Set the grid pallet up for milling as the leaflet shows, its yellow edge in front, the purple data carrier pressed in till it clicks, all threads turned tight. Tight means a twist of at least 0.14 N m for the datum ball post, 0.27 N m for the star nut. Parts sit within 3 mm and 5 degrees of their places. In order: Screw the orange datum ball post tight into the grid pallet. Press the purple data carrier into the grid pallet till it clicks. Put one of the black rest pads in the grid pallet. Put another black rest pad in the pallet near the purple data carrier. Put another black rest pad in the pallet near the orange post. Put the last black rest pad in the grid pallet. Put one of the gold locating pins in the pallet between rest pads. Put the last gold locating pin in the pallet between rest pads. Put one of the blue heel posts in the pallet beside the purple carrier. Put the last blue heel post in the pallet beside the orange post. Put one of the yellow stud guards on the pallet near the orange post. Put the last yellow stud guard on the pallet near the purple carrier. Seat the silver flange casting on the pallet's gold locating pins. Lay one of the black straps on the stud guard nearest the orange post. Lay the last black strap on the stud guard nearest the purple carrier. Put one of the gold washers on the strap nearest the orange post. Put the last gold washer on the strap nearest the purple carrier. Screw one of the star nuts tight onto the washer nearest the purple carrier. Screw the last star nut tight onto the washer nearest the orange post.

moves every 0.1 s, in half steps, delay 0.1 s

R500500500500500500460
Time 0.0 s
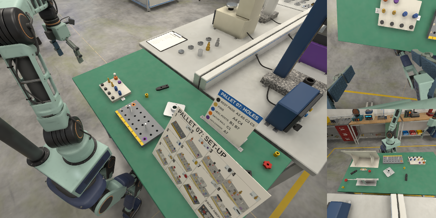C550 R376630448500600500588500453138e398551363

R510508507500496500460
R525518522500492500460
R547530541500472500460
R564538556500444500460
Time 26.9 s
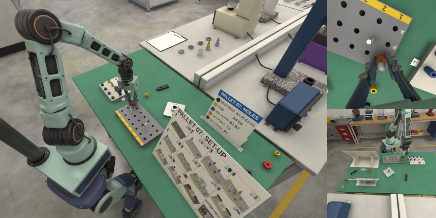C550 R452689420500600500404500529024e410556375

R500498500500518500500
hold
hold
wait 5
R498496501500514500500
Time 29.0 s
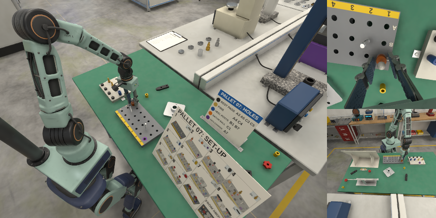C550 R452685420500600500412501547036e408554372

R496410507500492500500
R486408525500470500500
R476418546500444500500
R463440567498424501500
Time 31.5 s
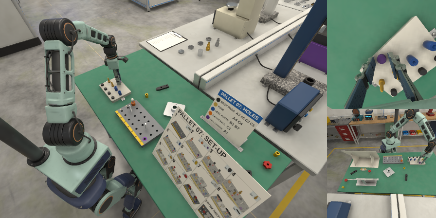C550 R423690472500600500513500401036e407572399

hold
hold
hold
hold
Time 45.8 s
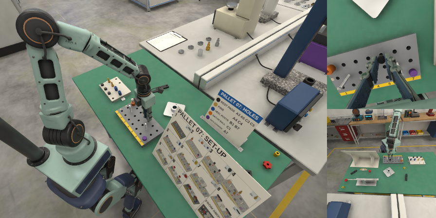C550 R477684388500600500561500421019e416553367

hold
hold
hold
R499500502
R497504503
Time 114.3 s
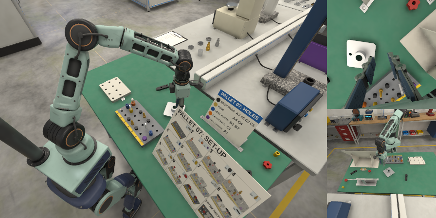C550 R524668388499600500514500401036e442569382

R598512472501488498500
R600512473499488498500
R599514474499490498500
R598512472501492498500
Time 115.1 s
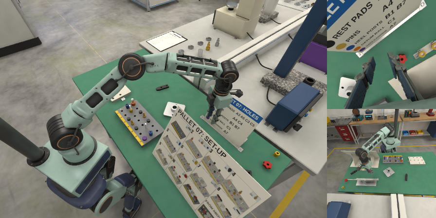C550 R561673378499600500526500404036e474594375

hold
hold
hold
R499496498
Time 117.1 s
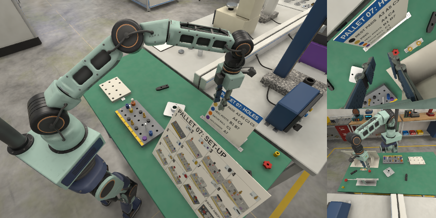C550 R562644378500600500526500403036e474565375

R500500500
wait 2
B499498500
B497494500
B495489500
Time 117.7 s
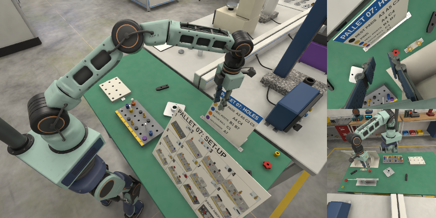C550 R562644377500600500526500403036e475565374

B493484500
B491479500
B489475500
B487471500
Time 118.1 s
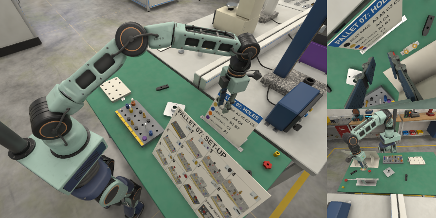C550 R567644371500600500526500403036e480565367

B485468500
B484466499
B484465499
B484463500
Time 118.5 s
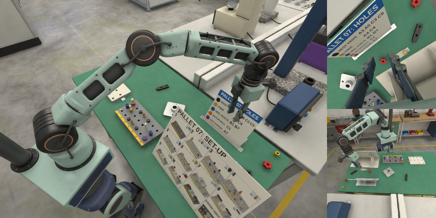C550 R577644358500600500526500403036e490565354

B484463500
B483463500
B484465500
B485467500
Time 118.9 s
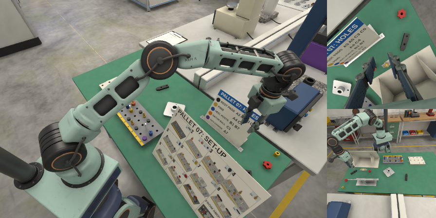C550 R588644344500600500526500403036e501565340

B486469500
B488473500
B489477499
B491480499
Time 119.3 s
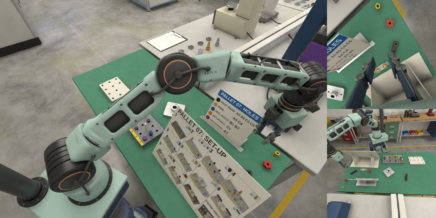C550 R596644333500600500526500403036e509565329

B493485500
B496490500
B498495500
hold
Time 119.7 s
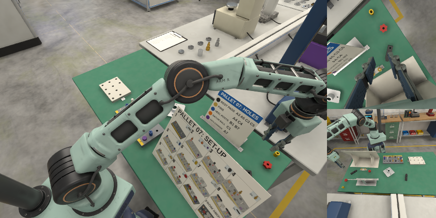C550 R600644327500600500526500403036e513565325

hold
hold
hold
R502502501
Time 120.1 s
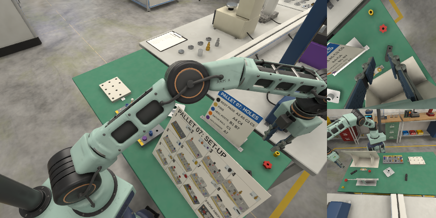C550 R600644328500600500526500403036e513565325

R514516504501500498500
R529532508502500493500
R550552515505500482500
R564566521508500471500
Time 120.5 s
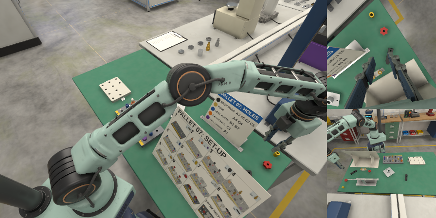C550 R605649329504600501526500403036e515569325

R569570522508500464500
R569570522508500464500
R569574522508502469500
R568574520504502478500
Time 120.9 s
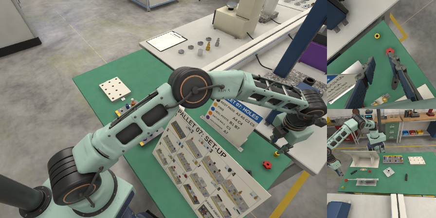C550 R619665334527596508526500403036e516575327

R564574519502500487500
R555574517
R536562510
R519546507
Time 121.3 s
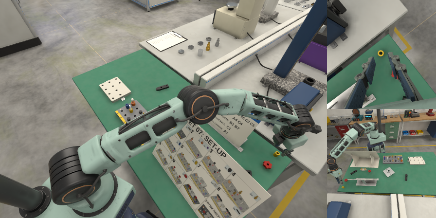C550 R632681338534594509525500403036e524593324

R507526504
R502514501
R502506499
hold
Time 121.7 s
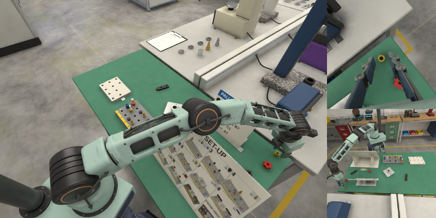C550 R633686338534593509526500403036e525596323

hold
hold
R499520504
R499538504
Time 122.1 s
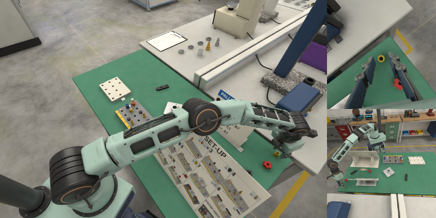C550 R633687338535593509526500403036e525597323

R499538502
R500524500
R500510500
R500504500
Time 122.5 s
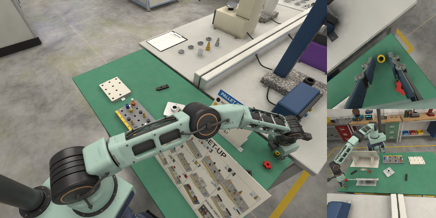C550 R633693339535593509526500403036e526601323

hold
hold
R500500500500500500464
hold
hold
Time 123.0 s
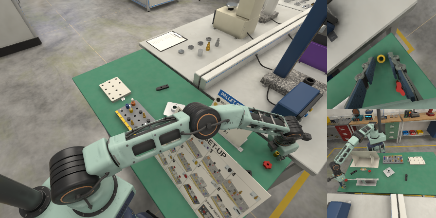C550 R633693339535593509526500403029e526601323

hold
hold
hold
R500496500
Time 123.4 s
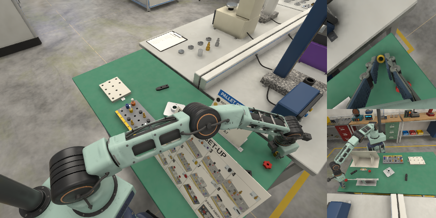C550 R633693339535593509526500403019e526601323

R498478499
R490456495
R471434485500502500500e472420527
R446426478500506500500
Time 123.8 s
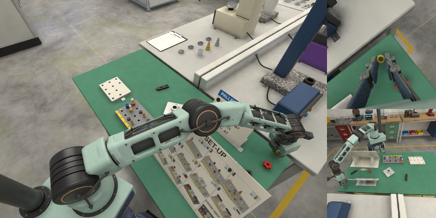C550 R632687338535593509525500403019e523591326

R427426484498510501500
R417438493499512502500
R413444508499512502500
R410448520499514502500
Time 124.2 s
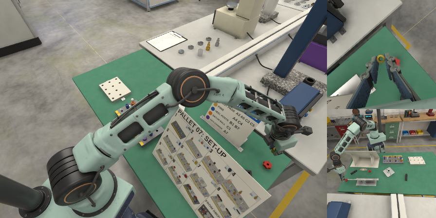C550 R616672335537593507518500402019e509567333

R412456534499514504500
R413462544499514504500
R415466552499514502500
R416468555498514501500e416474549
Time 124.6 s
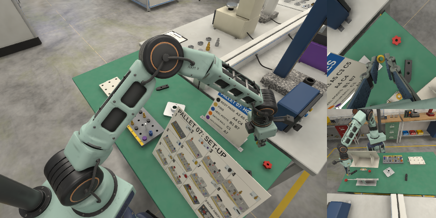C550 R597663342536593504508501400019e492554340

R416472562499514502500
R418478563499514502500
R421480564498516501500
R419484565498514501500
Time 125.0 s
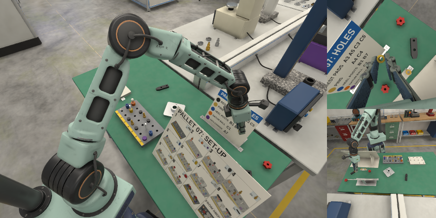C550 R578657355536593500498501400019e473550349

R419486565499512502500
R416488564499512502500e420504531
R413490560e418504526
R411492559500504500500
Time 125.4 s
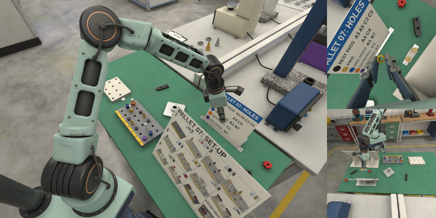C550 R560653369536593496489500401019e455550355

R410494555500504500500
R409498551
R405502546
R403502538
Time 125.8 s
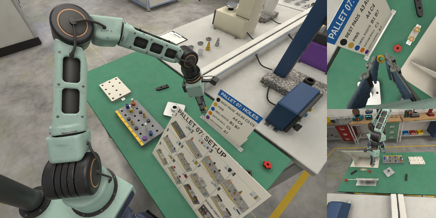C550 R540652380536593495487500401019e438550355

R399504531e422500489
R396506524e419502486
R396512515e422502481
R398514507e426500475
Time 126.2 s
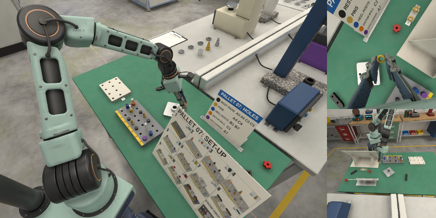C550 R518653386536593496487501401019e420549351

R399516498e429500469
R397520490e429500464
R400524479e433500461
R402528472e438500458
